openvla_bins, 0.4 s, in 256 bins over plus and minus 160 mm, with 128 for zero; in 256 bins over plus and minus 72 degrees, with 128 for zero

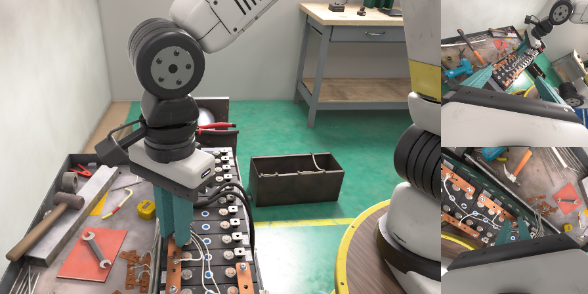R -67 125 525, -2 85 52, -82 -31 47, 18. L 24 141 205, -25 7 97, 76 -60 24, 110. Camera 1392, 3 -85 -52

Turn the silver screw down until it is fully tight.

128 128 128 128 122 124 54 128 128 128 128 128 128 255
